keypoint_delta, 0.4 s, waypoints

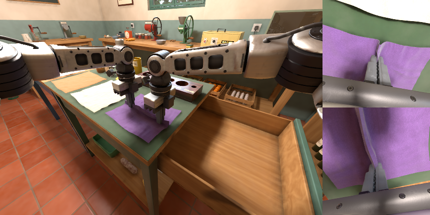R -3 302 343, -1 100 1, 63 0 78, 2. L -135 302 450, 0 100 0, 63 0 78, 2. Base. Head 3 36. Camera 1115, 0 58 81, 100 0 0

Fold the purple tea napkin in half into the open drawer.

R500497501504499502499499495 L500496501497499495503499502 B500500500
